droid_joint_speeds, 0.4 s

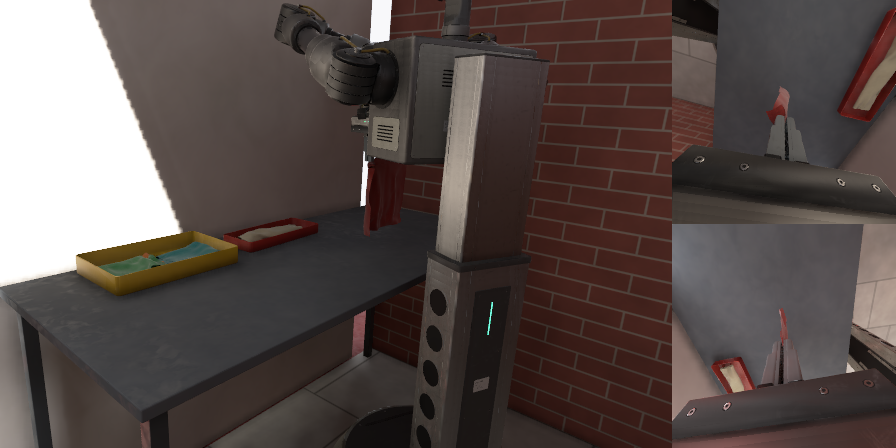R joints 114 24 -109 120 -70 16 66, 445 -157 297, -2 3 -100, -87 -49 1, 2. L joints 113 6 -98 136 -69 10 160, 329 53 296, 2 -4 -100, 87 48 0, 2. Torso joints 800. Base. Camera -906 758 448, 87 -43 -25, -43 -90 4

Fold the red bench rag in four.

[0.00, 0.00, 0.01, 0.03, 0.00, -0.01, 0.03, 1.00, 0.00, -0.01, 0.01, 0.04, 0.00, -0.01, 0.05, 1.00, 0.000, 0.000, 0.000, 0.000]
